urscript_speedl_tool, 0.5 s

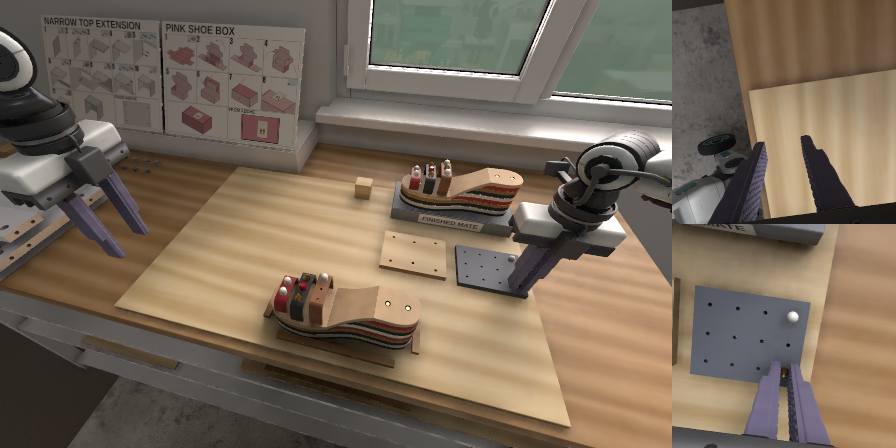R 344 446 301, 0 100 0, 97 0 -24, 10. L -333 330 304, 0 100 0, 24 0 97, 40. Base. Camera 481, 0 70 71, 100 0 0

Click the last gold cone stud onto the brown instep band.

speedl(in_tool([-0.024, -0.058, -0.052, 0.00, 0.00, 0.00]), a=5) # right
rq_move(255) # right
speedl(in_tool([0.000, 0.000, 0.000, 0.00, 0.00, 0.00]), a=5) # left
rq_move(176) # left
set_base([0.000, 0.000, 0.000])
